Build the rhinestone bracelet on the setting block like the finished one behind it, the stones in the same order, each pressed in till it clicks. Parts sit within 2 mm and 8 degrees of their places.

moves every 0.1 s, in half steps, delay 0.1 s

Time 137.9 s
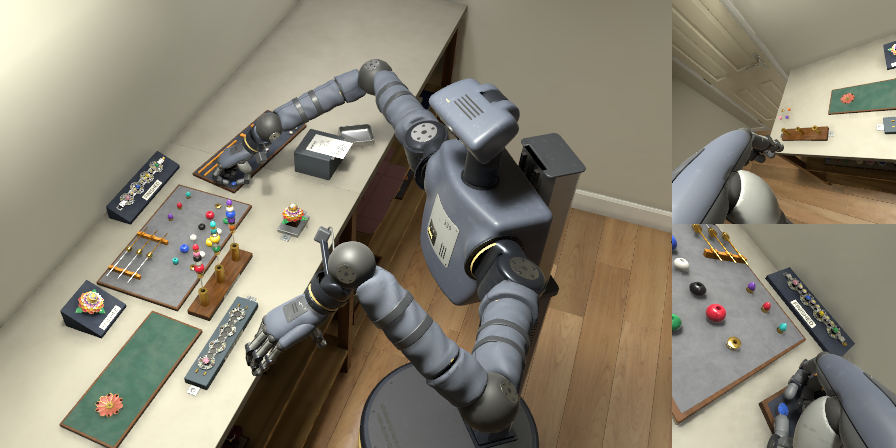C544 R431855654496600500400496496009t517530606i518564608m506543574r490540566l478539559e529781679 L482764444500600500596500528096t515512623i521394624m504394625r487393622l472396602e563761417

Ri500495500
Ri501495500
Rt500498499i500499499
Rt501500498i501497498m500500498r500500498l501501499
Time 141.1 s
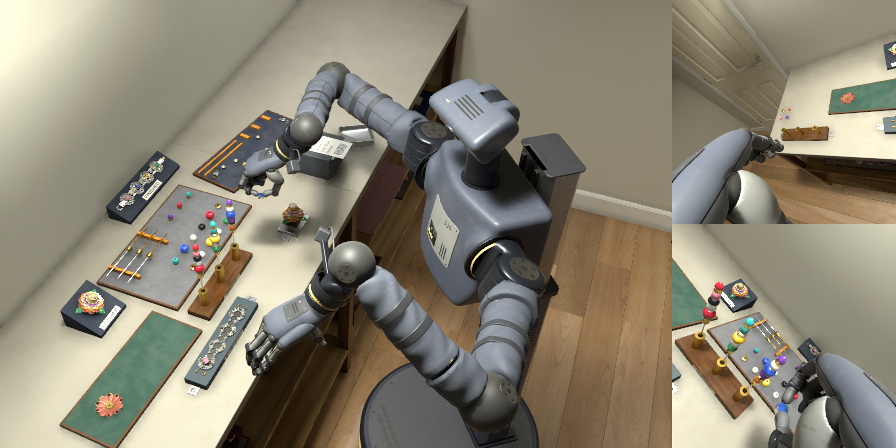C544 R458804583496600501400496508003t518533606i518558608m507544564r490541558l478541552e498773659 L482764444500600500596500528096t515512623i521394624m504394625r487393622l472396602e562762417

R483536401500510500500
R478544404500510500500
R473548409498512501500
R470548410498512501500e461518401
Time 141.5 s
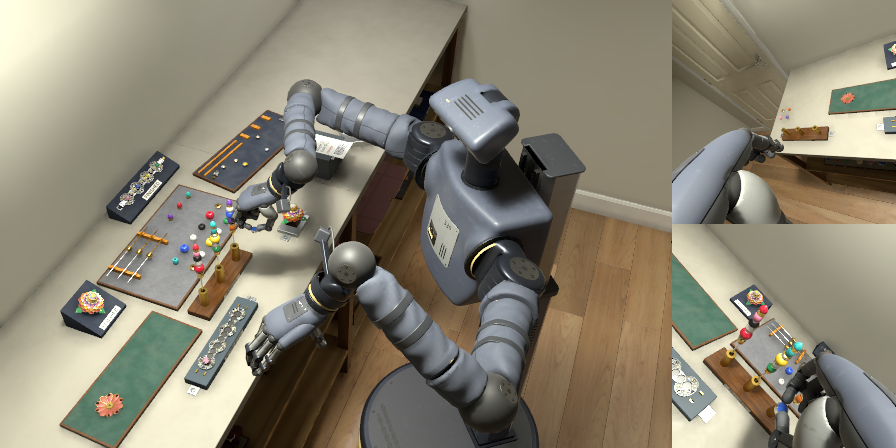C544 R455812561497600501401497515003t518533606i518558608m507544564r490541558l478541552e483773637 L482764443500600500596500528096t515512623i521394624m504394625r487393622l472396602e562762417

R468550411500512500500e469514404
R466550412500512500500
R466552412498512501500
R465552415498512501500
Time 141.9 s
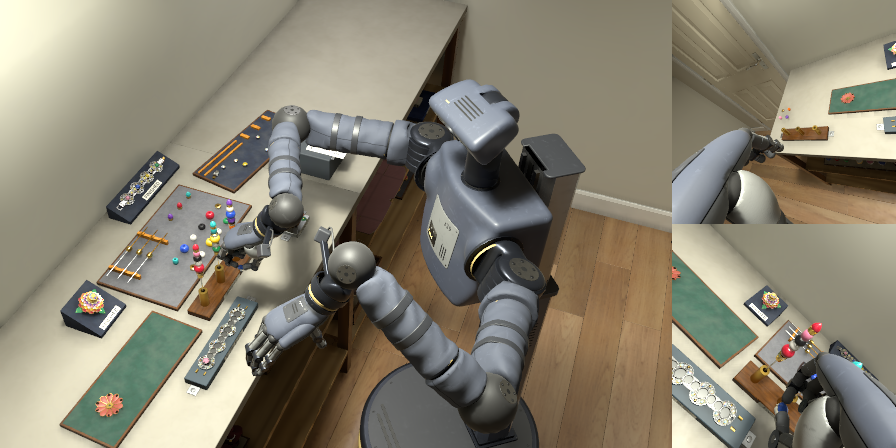C544 R448823541497600502403497524003t518533606i518558608m507544564r490541558l478541552e475777615 L482764443500600500596500528096t515512623i521394624m504394625r487393622l472396602e562762417

R464554417498512501500
R465556419499512503500
R469558428501512502500e510526411
R473554440500508500500e513524427
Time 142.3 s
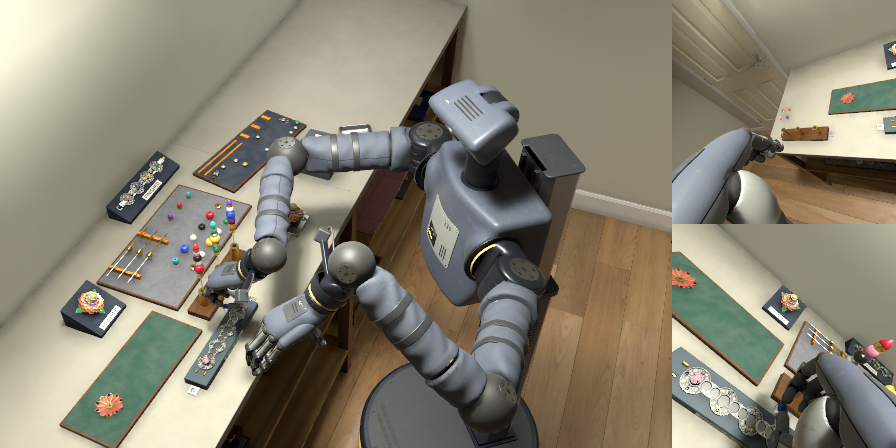C544 R440835523497600502406497533003t518533606i518558608m507544564r490541558l478541552e474784594 L482764444500600500596500528096t515512623i521394624m504394625r487393622l472396602e562762417

R481544460498504501500e511520454
R489534481
R493518495
R498506501
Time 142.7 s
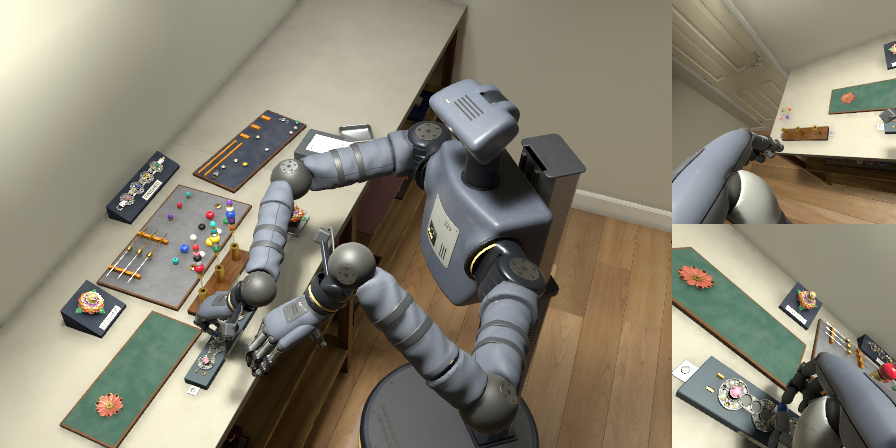C544 R436845513497600502407497537003t518533606i518558608m507544564r490541558l478541552e477788582 L482764443500600500596500528096t515512623i521394624m504394625r487393622l472396602e562762417

hold
hold
R502508499
R502518499
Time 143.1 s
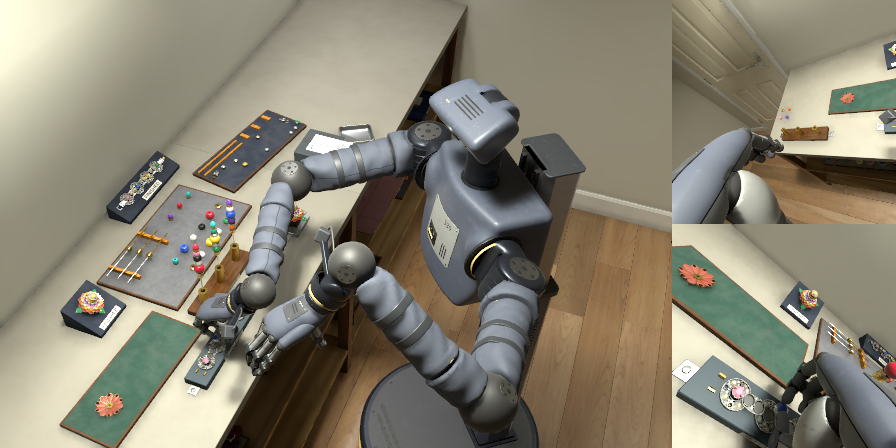C544 R436846513497600502407497537003t518533606i518558608m507544564r490541558l478541552e477789582 L482764443500600500596500528096t515512623i521394624m504394625r487393622l472396602e562762417

R500522500
R500520500
R500516500
R501512502
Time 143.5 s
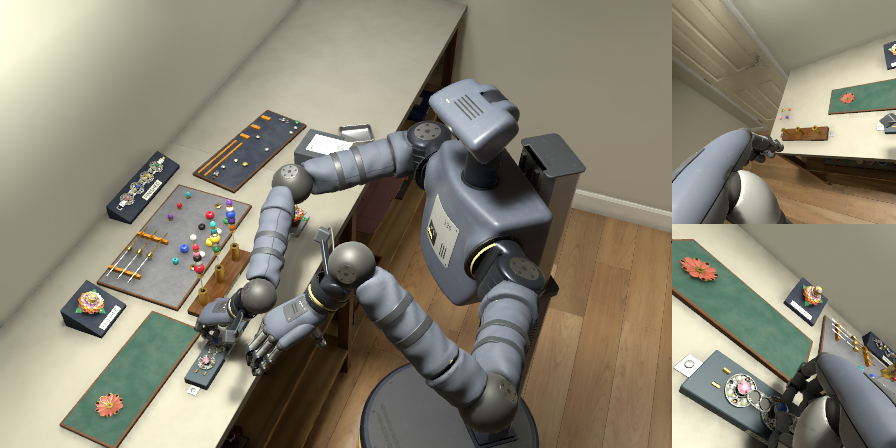C544 R436850513497600501407497537003t518533606i518558608m507544564r490541558l478541552e477791581 L482764443500600500596500528096t515512623i521394624m504394625r487393622l472396602e562762417

hold
hold
hold
R500500500t499501500i500498499
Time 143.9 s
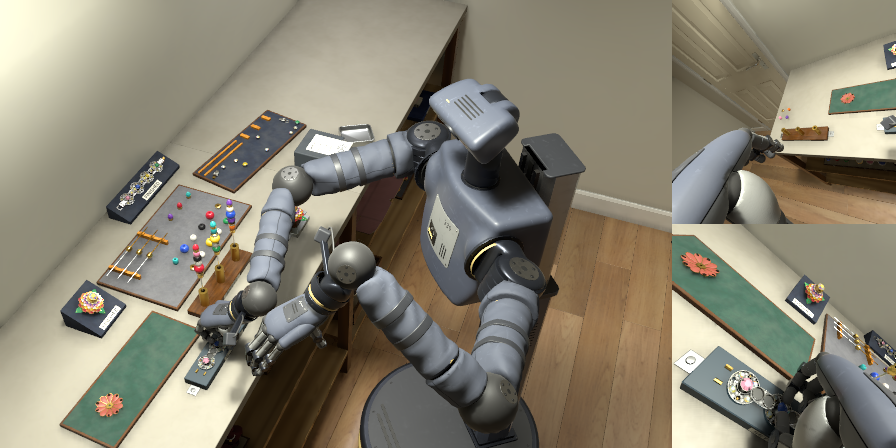C544 R436852513497600501407497537003t518533606i518558608m507544564r490541558l478541552e477792581 L482764443500600500596500528096t515512623i521394624m504394625r487393622l472396602e562762417

Rt499500500i500499500
Rt500498500i500502500
Rt501497500i500503500
Ri500504500m500500501r500500501l500500501
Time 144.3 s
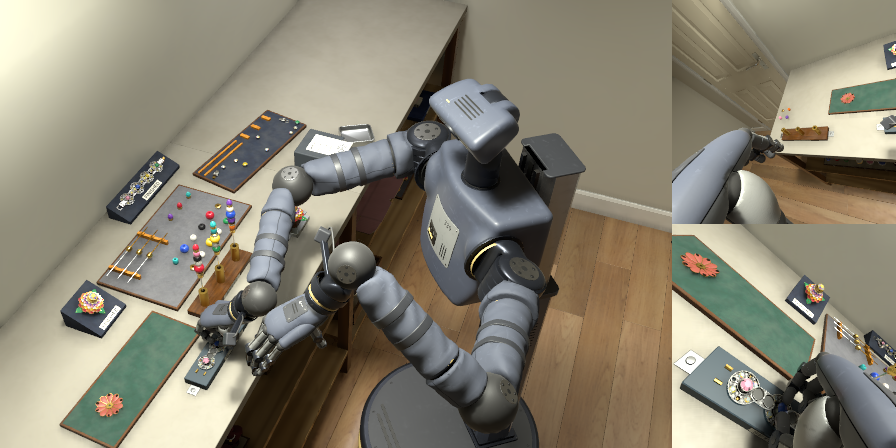C544 R436852513497600501407497537003t517533606i518559608m507544564r490541558l478541552e478792581 L482764443500600500596500528096t515512623i521394624m504394625r487393622l472396602e562762417

Rt500499500m500499505r500499504l500500503
R500496500m500500506r500499504l501498505
R500488500m500500506l500499503
R501488502m500500505r500500502
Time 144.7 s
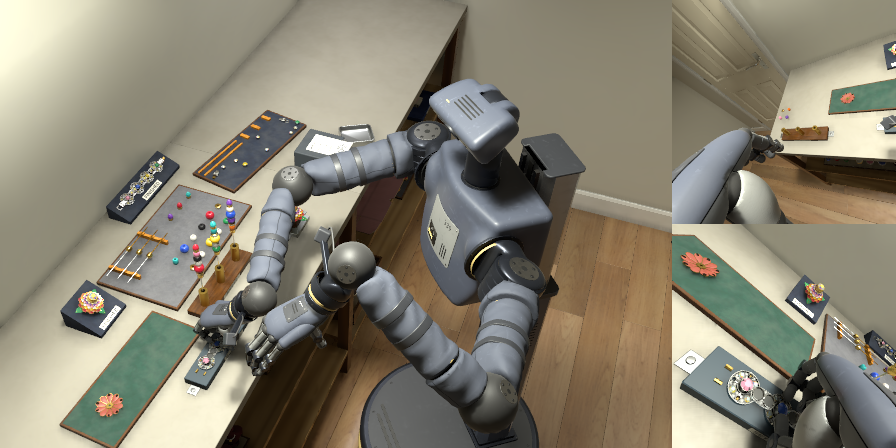C544 R436851513497600501407497537007t518531606i518562608m507544569r490540561l478541555e478792581 L482764443500600500596500528096t515512623i521394624m504394625r487393622l472396602e562762417

R501494502r500500502l500500502
Rr500500502
R500498500r500500502
Rr500500502l501500501
Rt500505500i500495500m500500501r500500502l501499502
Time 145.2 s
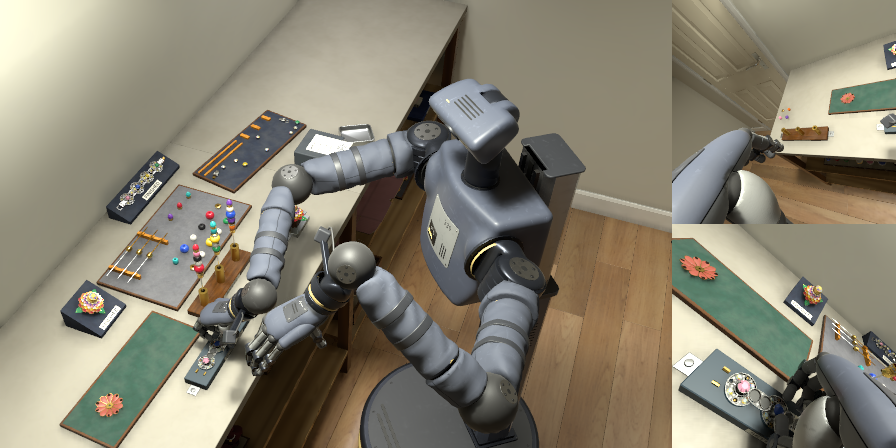C544 R436850513497600501407497537007t518531606i518563608m507544574r490540564l478540558e477791582 L482764443500600500596500528096t515512623i521394624m504394625r487393622l472396602e562762417

hold
Ri500495500
Rt500502500i501495500
Ri501495500
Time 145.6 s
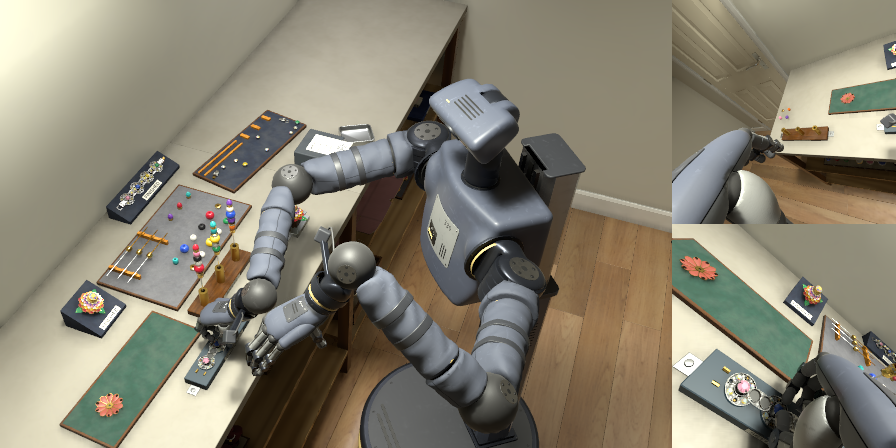C544 R436850513497600501407497537000t518535606i518557608m507544574r490540566l479539560e477791582 L482764443500600500596500528096t515512623i521394624m504394625r487393622l472396602e562762417

Rt500502500i501495499
Rt500503500i500496499
Rt500503500
R500502500t500504500i500499500
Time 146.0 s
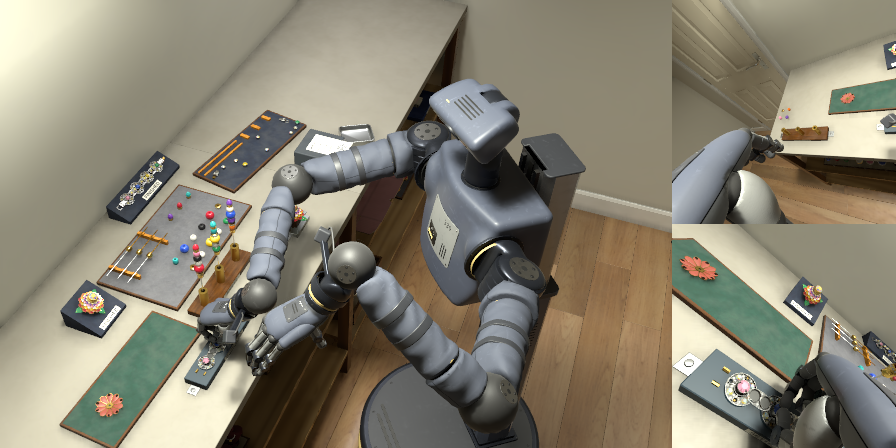C544 R436850513497600501407497537000t518538607i519552608m507544574r490540566l479539560e477791582 L482764443500600500596500528096t515512623i521394624m504394625r487393622l472396602e562762417

R501506502t500505500
R503508501t500501499i500498499
R501510502t500502498i500497498m500500498r500500498l500500498
R501516502t501507495i502492495m500500497r500500497l500500497
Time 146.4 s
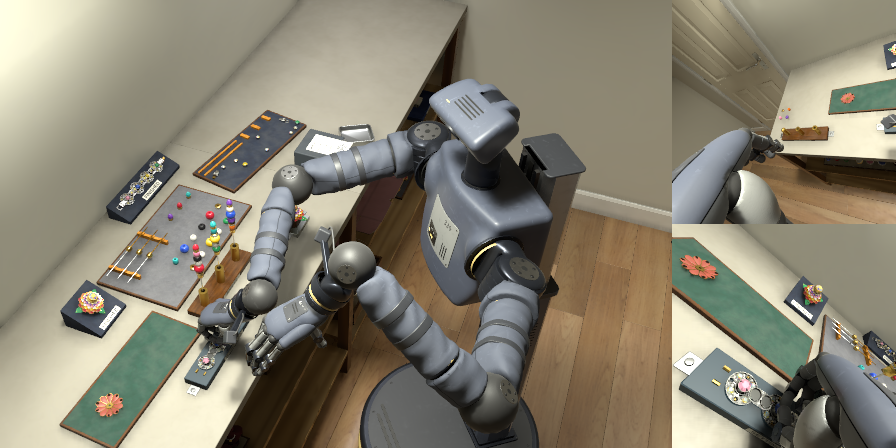C544 R436850513497600501407496537000t517540606i519552608m507544574r490540566l479539560e477791582 L482764443500600500596500528096t515512623i521394624m504394625r487393622l472396602e562762417

R501518502t502513492i503487492m500500497
R501518502t502515491i503486491m500500497r500500497l501500497
Rm500500497r500500497
Rm500500497r500500497l501501498
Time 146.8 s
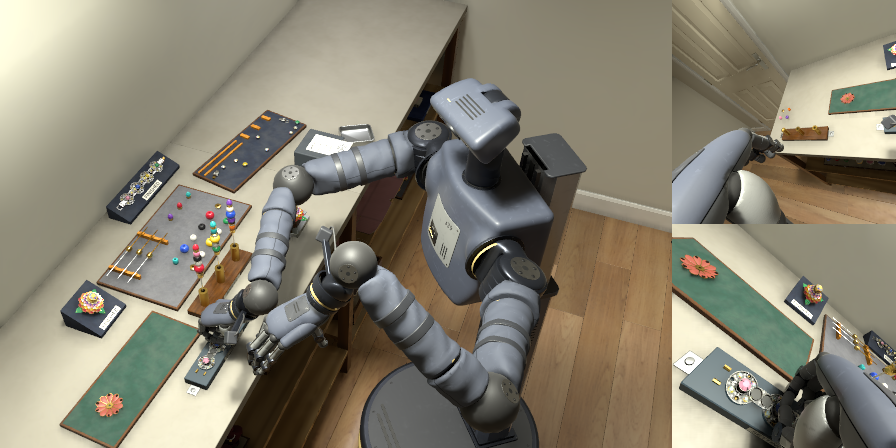C544 R436851513496600501407496537000t517541605i520551606m507544570r490540562l479539556e477792582 L483764444500600500596500528096t515512623i521394624m504394625r487393622l472396602e562762417

Rm500500497r500500497l500500498
Rm500500497l500500498
R501508502t502513493i502488493m500500499l500500499
R501496502t501504497i500498498m499500502r500500502l500500502
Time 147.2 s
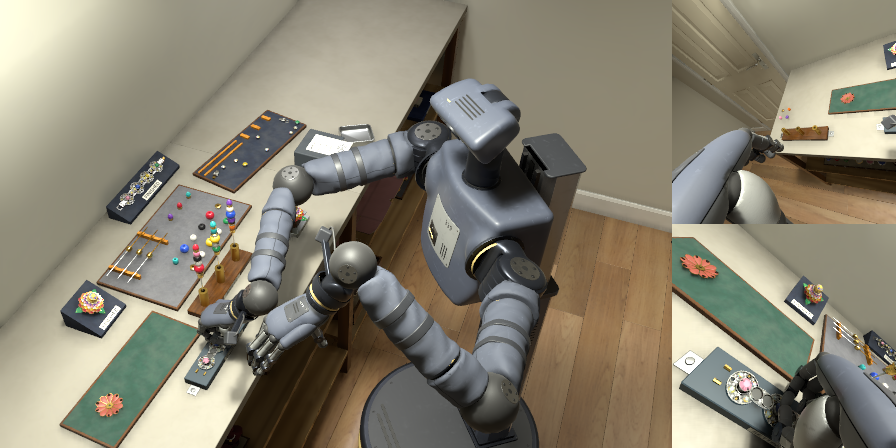C544 R436851513496600501407496537000t517541605i520551606m507544566r491540559l479539553e477792582 L482764444500600500596500528096t515512623i521394624m504394625r487393622l472396602e562762417

R502480504t500493501i498509501m499500507r500500504l500500505
R504464507t500489502i498513502m500501504r500499504
R512452521500498500500m500501503r500500502l500500504e491472527
R521442543500494500500t500494501m500500502r500500502l500500502e486464554
